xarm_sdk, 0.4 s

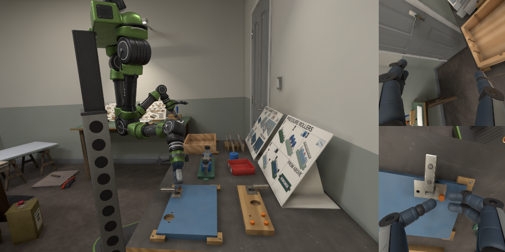R 145 -497 40, 0 0 -100, 33 94 0, 18, tips 0 -18 129, 12 17 131, -12 17 130. L 512 205 245, 86 1 -51, -49 -28 -83, 126, tips 0 75 145, 12 -74 147, -12 -74 147. Base. Camera -157 -1220 443, 44 88 -20, 89 -46 -5
right.set_servo_cartesian([144.9, -497.4, 40.2, -179.9, 0.3, 160.5])
right.set_gripper_position(122)
right.move_thumb(0.0, -18.0, 129.4)
right.move_index(11.5, 17.4, 130.5)
right.move_middle(-11.5, 17.0, 130.4)
left.set_servo_cartesian([511.9, 205.5, 245.2, -121.5, -13.5, -81.3])
left.set_gripper_position(850)
left.move_thumb(0.0, 75.2, 145.4)
left.move_index(11.5, -74.1, 146.5)
left.move_middle(-11.5, -74.1, 146.5)
base.move(0.0, 0.0, 0.0)

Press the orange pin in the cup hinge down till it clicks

right.set_servo_cartesian([145.3, -497.5, 40.6, -179.9, 0.3, 160.6])
right.set_gripper_position(55)
right.move_thumb(0.0, -13.5, 129.4)
right.move_index(11.5, 12.9, 130.5)
right.move_middle(-11.5, 12.5, 130.4)
left.set_servo_cartesian([512.0, 205.3, 245.2, -121.5, -13.5, -81.3])
base.move(-0.1, 0.1, 0.0)
